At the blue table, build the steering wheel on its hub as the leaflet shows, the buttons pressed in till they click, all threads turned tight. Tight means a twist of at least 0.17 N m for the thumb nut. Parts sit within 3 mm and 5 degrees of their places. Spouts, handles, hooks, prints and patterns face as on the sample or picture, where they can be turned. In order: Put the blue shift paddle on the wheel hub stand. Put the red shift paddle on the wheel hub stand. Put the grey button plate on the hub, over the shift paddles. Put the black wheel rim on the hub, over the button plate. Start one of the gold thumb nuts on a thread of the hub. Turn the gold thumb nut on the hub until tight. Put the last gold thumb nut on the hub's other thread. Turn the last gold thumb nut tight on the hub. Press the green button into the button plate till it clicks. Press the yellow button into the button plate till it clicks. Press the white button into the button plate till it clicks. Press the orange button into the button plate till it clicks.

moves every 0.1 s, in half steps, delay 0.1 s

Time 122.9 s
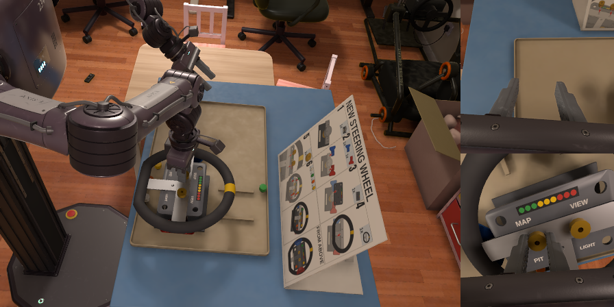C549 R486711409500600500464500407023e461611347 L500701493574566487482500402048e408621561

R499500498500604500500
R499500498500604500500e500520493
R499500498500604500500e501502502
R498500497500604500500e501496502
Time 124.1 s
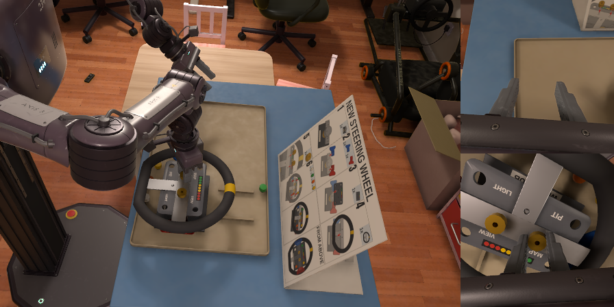C549 R486711409500600500460500591023e460616345 L500701493574566487482499402048e408621561

R496500498502524499500
hold
hold
R496500498500484500511
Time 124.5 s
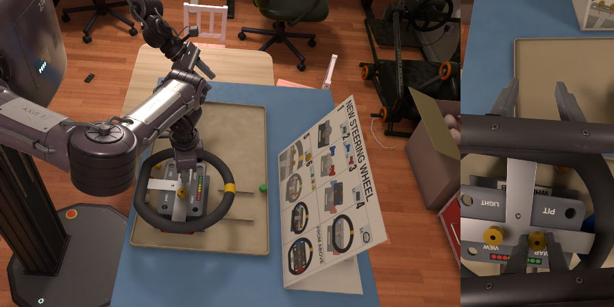C549 R486711409500600500482500598023e460618344 L500701493574566487482500402048e408621561

R497500500500462500500e505488507
R496500498502430499500
R496500498500404500500
R498500497500392500500e504474512
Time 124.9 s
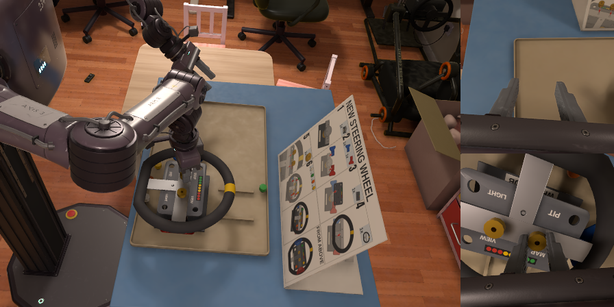C549 R486711409500600500462500593023e460616345 L500701493574566487482500402048e408621561

R500498500502390499500
R499496498502390499500
R496498498500390500500
R499498498500392500500e502472513
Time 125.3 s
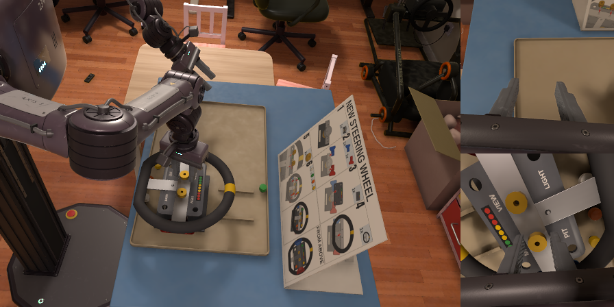C549 R486711409500600500404500527034e461611346 L500701493574566487482500402048e408621561

R499500498500390500500
R499498498502390499500
R497498500502390499500e501472519
R497498500499392498500
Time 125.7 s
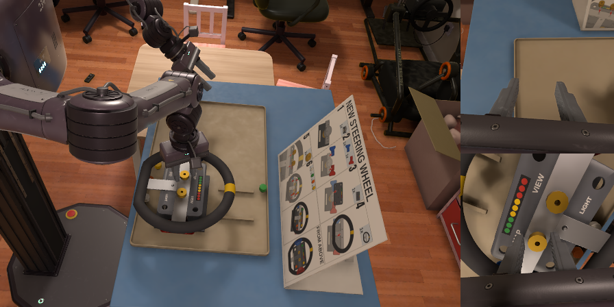C549 R486711409500600500415500447034e461605349 L500701493574566486482499402048e408621561

R496498498499390498500
R496500498502390499500e498472518
R500498497502392499500
R499498498500392500500e501490512
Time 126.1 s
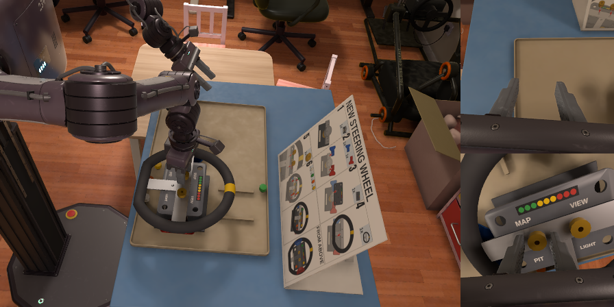C549 R485711409500600500482500402034e461598353 L500701493574566487482500402048e408621561

R499498498500390500500e501498504
R498500497500390500500e501502502
R498498497500390500500
R496500498500392500500e502500506
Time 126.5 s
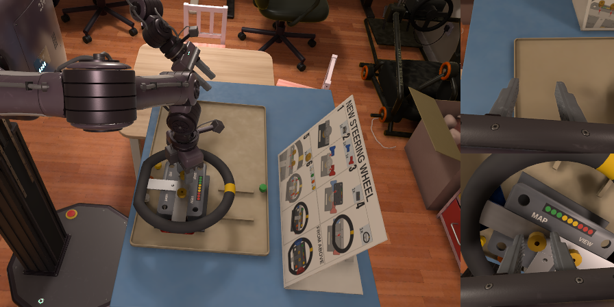C549 R486711409500600500552500415034e461596355 L500701493574566487482500402048e408621561

R497498500502390499500e501508494
R499500498502390499500e500504497
R498500497500392500500e501504502
R499498498500390500500e501502502
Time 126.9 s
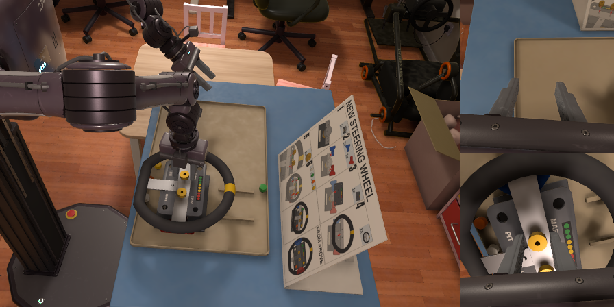C549 R486711409500600501600500491034e461596354 L500701493574566487482500402048e408621561

R499498498500394500466e502504503
R499498498500422500500
R496500498500454500500
R498500497502492499500
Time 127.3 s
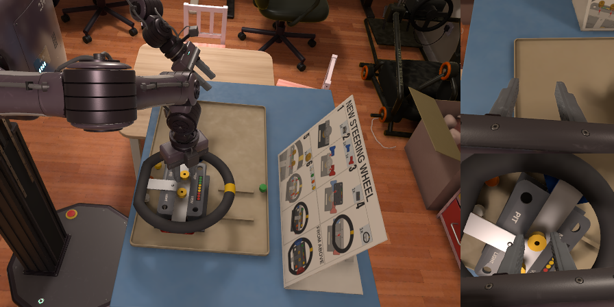C549 R486711409500600500580500560034e461596355 L500701493574566487482500402048e408621561

R497500500502526499500
R497500500500564500500
R497500500500592500500
R497500500500602500500
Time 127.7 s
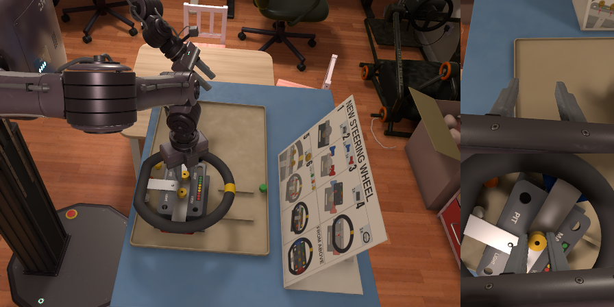C549 R486711409500600500589500546024e461598354 L500701493574566487482500402048e408621561

R497500500500604500500
R497500500500604500500
R499500498500604500500
R499500498500604500500
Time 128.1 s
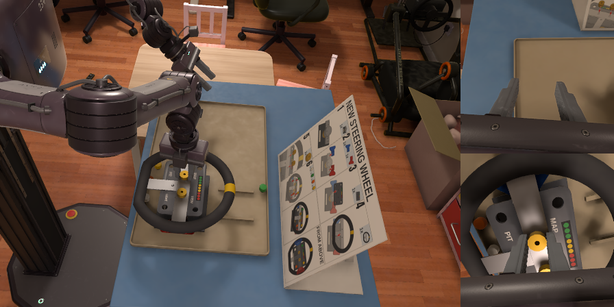C549 R486711409500600500595500470024e461604350 L500701493574566486482500402048e408621561

R499500498500604500500e500524490
R499500498500604500500
R499500498500604500500
R499500498500604500500
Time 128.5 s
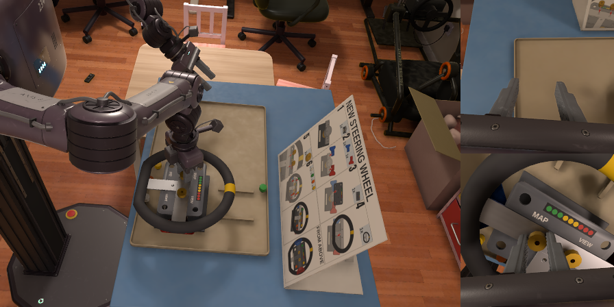C549 R485711409500600500546500411024e461610347 L500701493574566487482500402048e408621561

R499500498500604500500e500520493
R499500498501604502500
R499500498501604502500
R499500498501604502500e500504500
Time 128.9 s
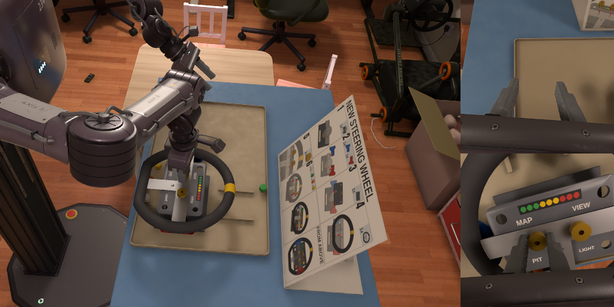C549 R485711409500600500469500405024e461615345 L500701493574566487482500402048e408621561

R499500498501604502500e501498502
R499500498501602502500e501494502
R499500498501604502500e501494502
R499498498500604500500
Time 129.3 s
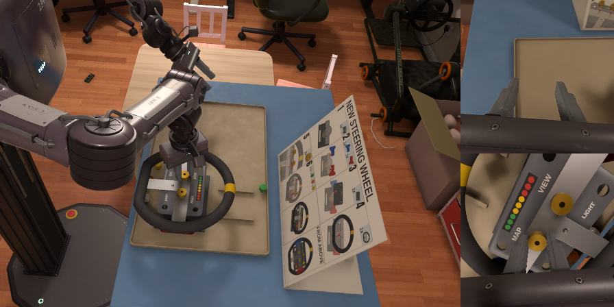C549 R486711409500600500411500455024e461616345 L500701493574566487482500402048e408621561

R498498497500604500500e500504500
R498498497503604500500e499496498
R498498497502598499500 Le504500499
R498498497500576500500e501496502
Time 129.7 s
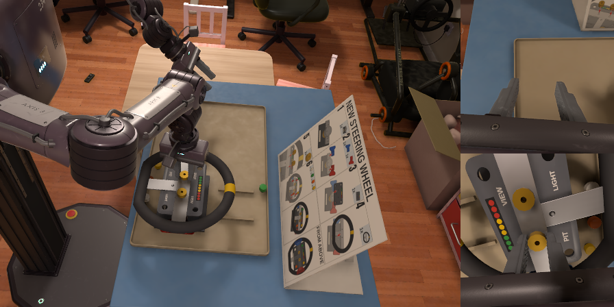C549 R486711409500600500405500532024e461616345 L500701493574566487482499402048e408620561

R498498497500550500500
R498498497500524500500e502490506
hold
R498498497500504500500
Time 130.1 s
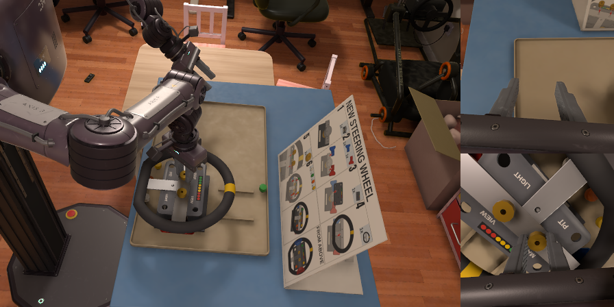C549 R486711409500600500425500566024e461615345 L500701493574566487482500402048e408621561

hold
hold
hold
hold
R498498497500514500500
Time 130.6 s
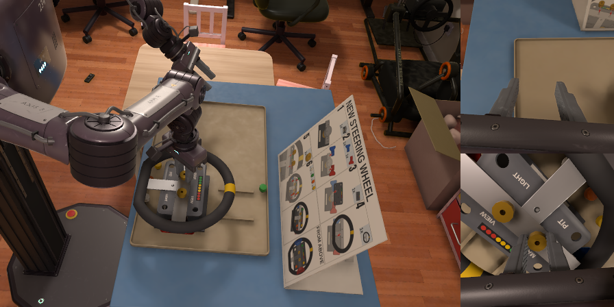C549 R486711409500600500425500567024e461615345 L500701493574566486482499402048e408621561

R498498497500526500500
R498498497500532500500
R498498497500534500500
R496498498500534500500
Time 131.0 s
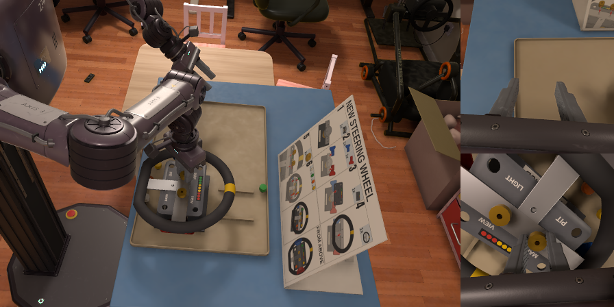C549 R486711409500600500435500576024e460616345 L500701493574566487482499402048e408621561

R496498498500532500500
R496498498500522500500
hold
hold
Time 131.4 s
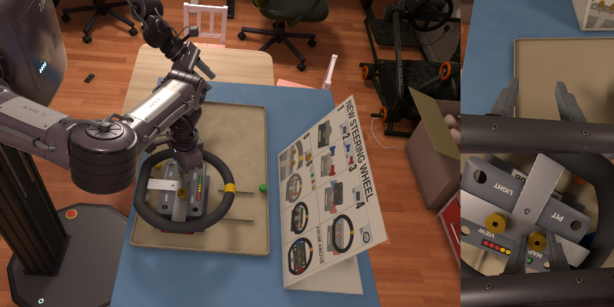C549 R486711409500600500451500587024e460617345 L500701493574566487482500402048e408621561

R496498498500506500511
hold
hold
hold
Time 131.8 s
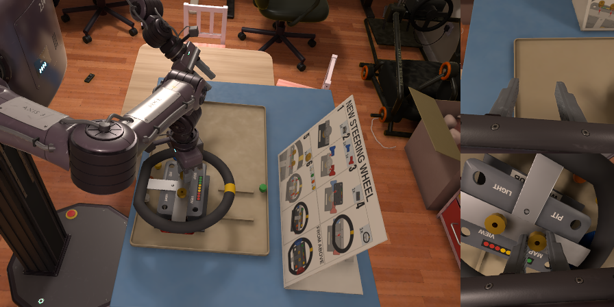C549 R486711409500600500452500587024e460617345 L500701493574566486482500402048e408621561

hold
R499500498
hold
hold
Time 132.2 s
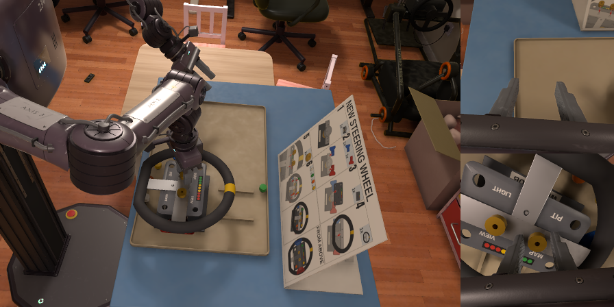C549 R485711409500600500453500588035e460617345 L500701493574566487482500402048e408621561

hold
hold
R497486500e501488502 L502498489500500500487
R498474497502498499500e499472498 L510500476500502500500
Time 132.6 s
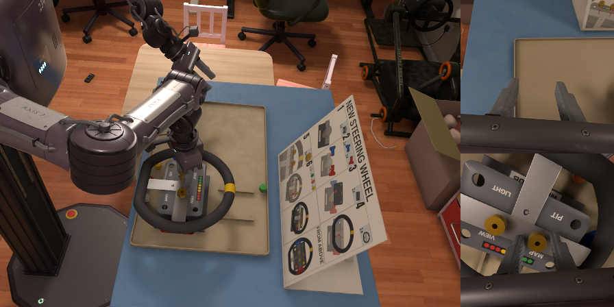C549 R485711409500600500453500588035e460617345 L500701493574566487483499402048e408621561

R500470486500492497500 L522504455500504500500
R502470472499484496500 L532508435500506500500
R504478458500464490500 L538508419501514502500
R508486450500444483500 L542506411501520502500
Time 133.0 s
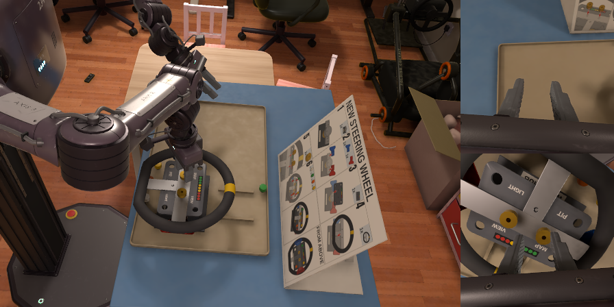C549 R486705406503600500445502583035e459612342 L506702482573566483478499402035e420622558

R507490451496434478500 L542508408500524500500
R505492459493430476500e471482459 L540508408500528500500e580504450
R504494465490428475500e472482464 L539506410500530500500e576502445
R506494467485428476500e471486467 L541506414500528500500
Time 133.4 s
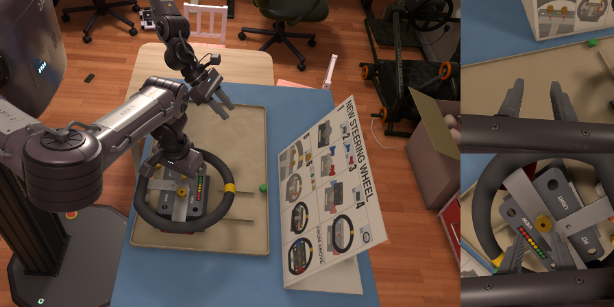C549 R488703396519598502412516546035e452608331 L516704462568567470460500408035e438623549

R507496465483428476500e470492465 L540508412499528498500
R507496465480430475500e466496463 L542508411498528497500
R506496464477430475500e464500464 L542510411498528497500
R504496465474432474500e462500464 L539510413499528498500
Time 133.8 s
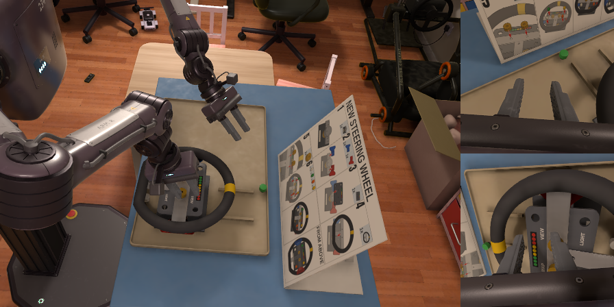C549 R490703389534594503406534499035e445606323 L524706445562566457443500418035e452624536

R506494467471434474500e458508461 L540510412498524497500
R506496467469434473500e445528454 L540514415498520497500
R506496467466434473500e438540451 L535518426498514497500
R504496465463438472500e433538455 L530518442499508498500
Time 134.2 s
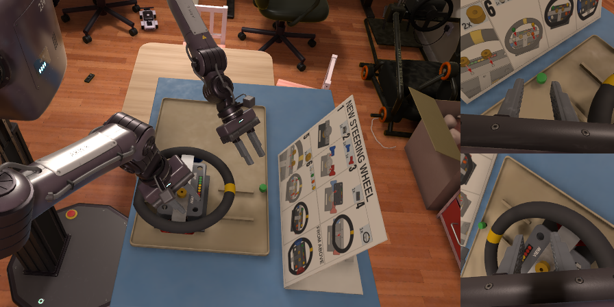C549 R492702381551586505433544441035e434608314 L535710423553564445428500431035e462628521

R504494468461440474500e433528462 L519516464
R505494469459442473500e435518471 L508514487
R505494469456446473500e436516477 L502508499
R506494467457450474500e436516477 L500502503
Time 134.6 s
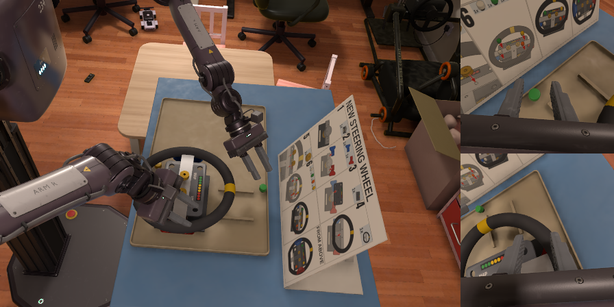C549 R493701374563577507469533411035e419615305 L539714416552564443426500432035e465632511

R504494460461454476500e429518480
R506494454465462478500e427522484
R504494460474474484500
R501498470487488492500
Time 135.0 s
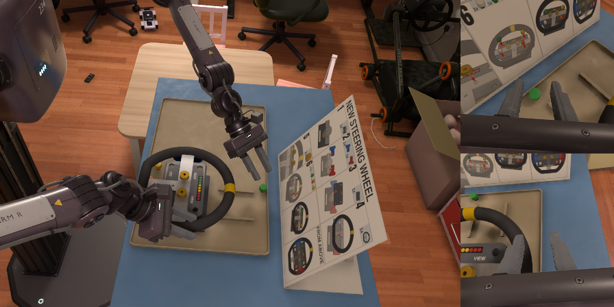C549 R494700363574567508507504400035e402619301 L539714416552564443427500432035e465633511

R500498486495496496500
hold
hold
hold
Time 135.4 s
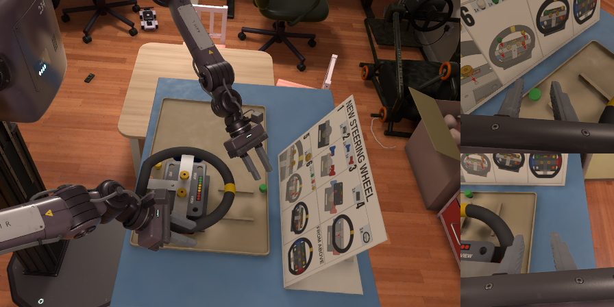C549 R495700360575565508510500401035e397621300 L539714416552564443427500432035e465633511

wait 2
L497498502
R498498504 L496498505
R499498506
hold
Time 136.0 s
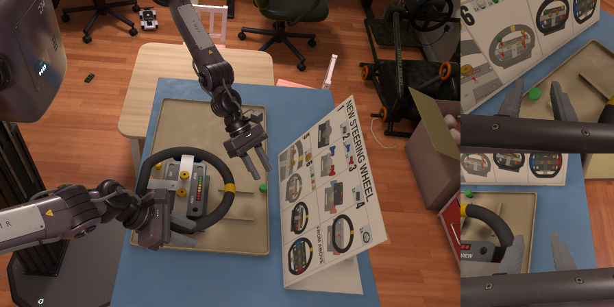C549 R495700361575565508510500401035e397621300 L539714416552564443427500432035e465633511

hold
L500506500
L502516499499500498500
L503526498
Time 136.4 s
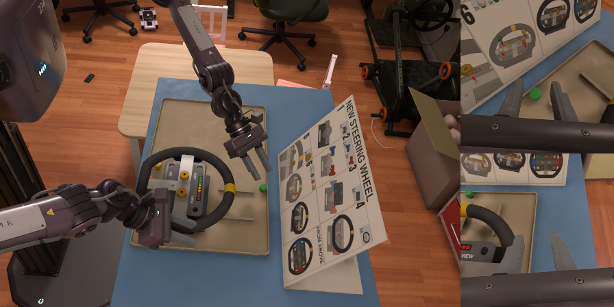C549 R495700361575565508510500401035e398621300 L539715416552564443427500432035e465633511

L505532497
L504528495
L502520496
L503514498
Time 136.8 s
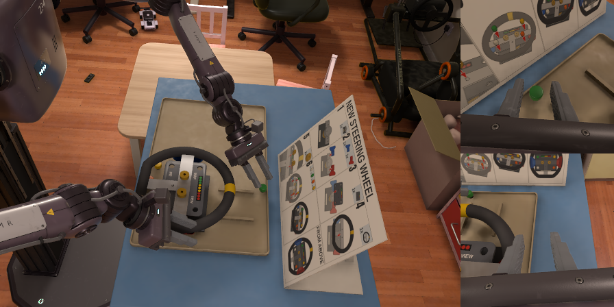C549 R495700361575565508510500401035e398621300 L540722414552563443426500432035e465637507

L502516499
L500514497
L502510499
L500506500
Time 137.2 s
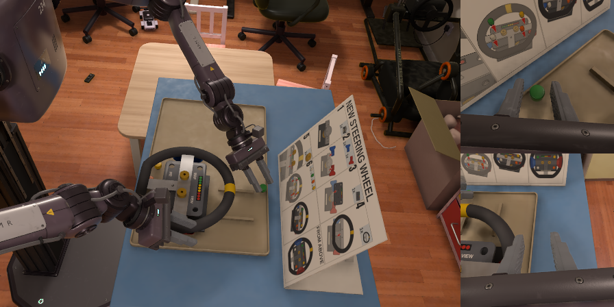C549 R495700361575565508510500401035e398621300 L541725414552563443427500432035e465640505

hold
hold
L497496502500500500465
hold
hold
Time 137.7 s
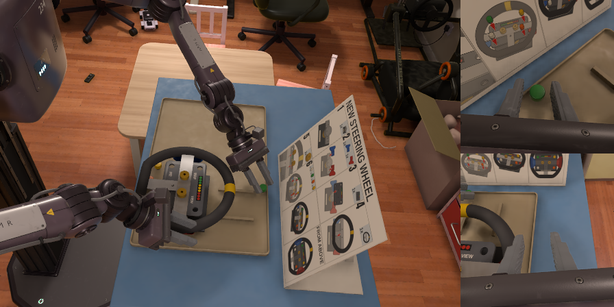C549 R495700361575565508510500401035e398621300 L541726414552563443427500432035e465640504

hold
hold
hold
hold
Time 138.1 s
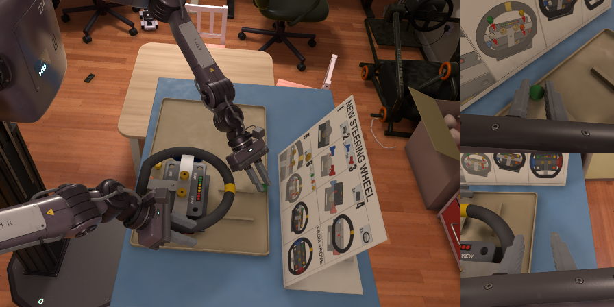C549 R495700361575565508510500401035e398621300 L541726414552563443427500432018e465640504

hold
L495490503
L493476507
L491454511
L489438513
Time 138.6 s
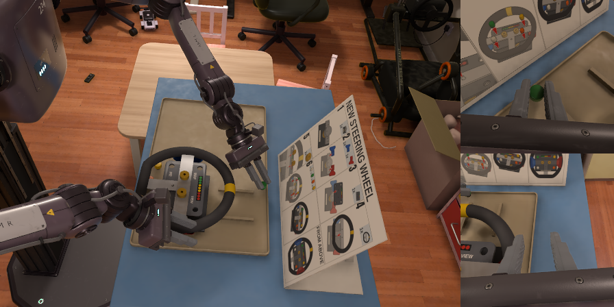C549 R495700361575565508510500401035e398621300 L541723414552563443427500432018e465639506

L488430511500498500500
L487430507
L476440505500498500500
L456456504500496500500
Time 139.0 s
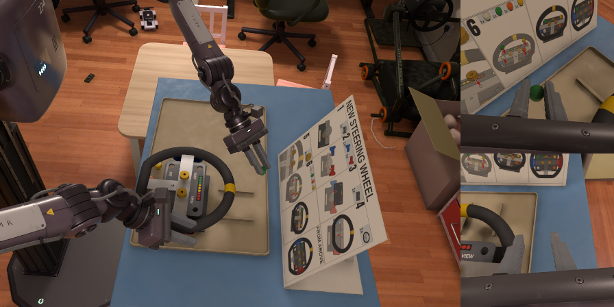C549 R495700361575565508510500401035e398621300 L538708416553563444427500431018e465631513

L431470503e489484530
L409482504500496500500e488484531
L400492505500494500500
L400498505500494500500
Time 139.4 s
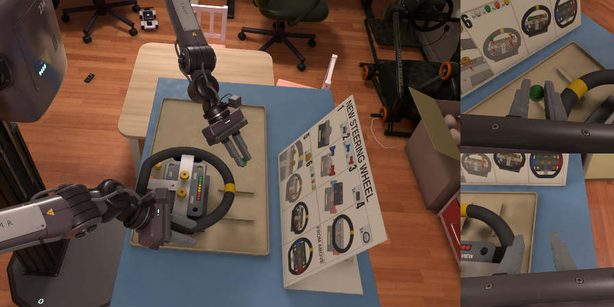C549 R495700361575565508510500401035e398621300 L522702417555563446430500429018e462626520

L402504504500496500500
L409508504500496500500
L428512502
L448518503
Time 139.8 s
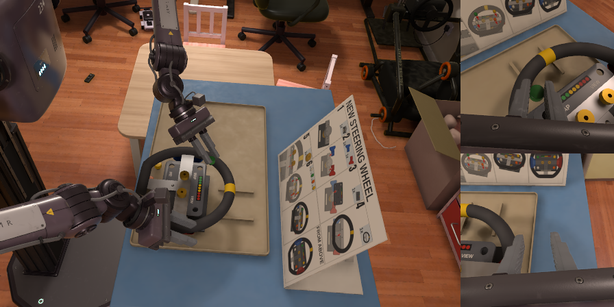C549 R495700361575565508510500401035e398621300 L502703417557563448432500426018e459628526

L472518503
L490514503
L497508502
L498502501
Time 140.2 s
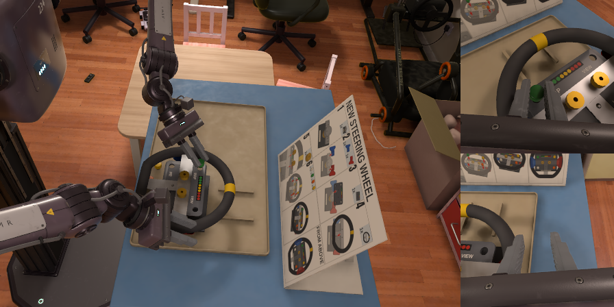C549 R495700361575565508510500401035e398621300 L497707417557563448432500426018e458631526

hold
hold
L497500502
L496502501
L498504501
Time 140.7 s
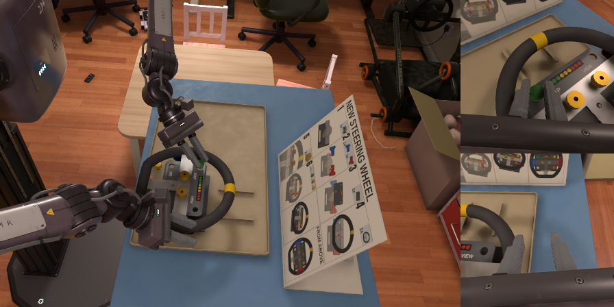C549 R495700361575565508510500401035e398621300 L497708417557563448432500426018e458631526

L498506501
L497508502
L497510502
L498508501
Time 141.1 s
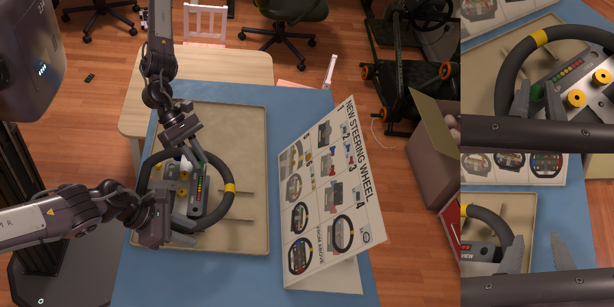C549 R495700361575565508510500401035e398621300 L497709417557563448432500426018e458632526

L498506501
hold
hold
hold
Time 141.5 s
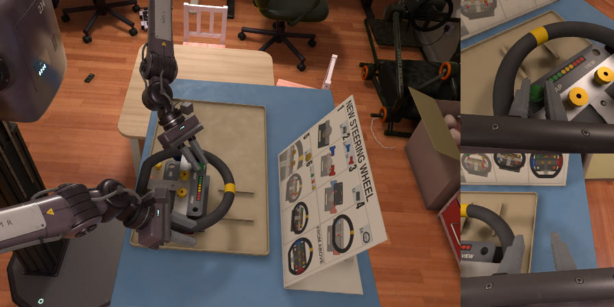C549 R495700361575565508510500401035e398621300 L497711417557563448432500426018e459633525

L497504502
L497508502
L496514505
L496520505
R498500501 L495524506501500502500
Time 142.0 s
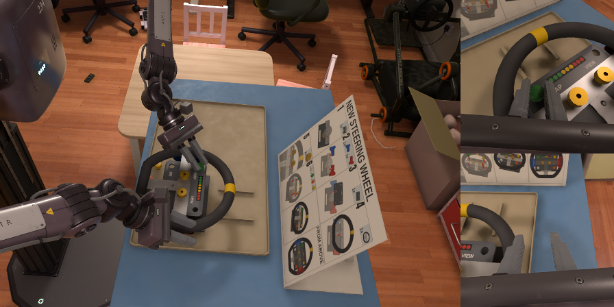C549 R495700361575565508510500401035e398620300 L497711417558562447433500426018e458633525

L495526506
hold
hold
L495520503e506498491
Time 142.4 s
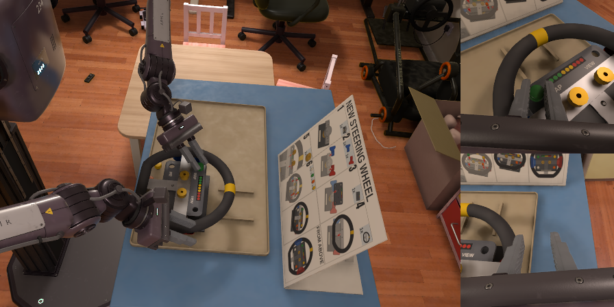C549 R494700361575565508510500401035e398620300 L497711417559561447433500426018e458634526

L495514503
L497508502
L497502502
L498500501
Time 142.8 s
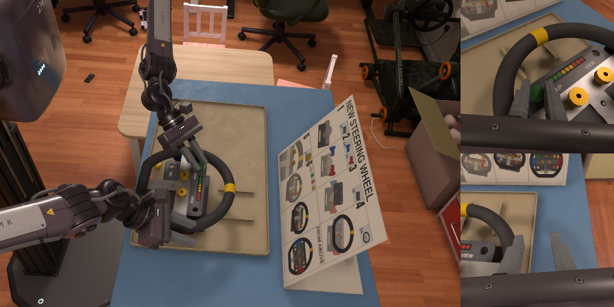C549 R495701361575565508510500401035e398620300 L497710417558562447433500426018e459632525

L498498501
hold
hold
L497504502
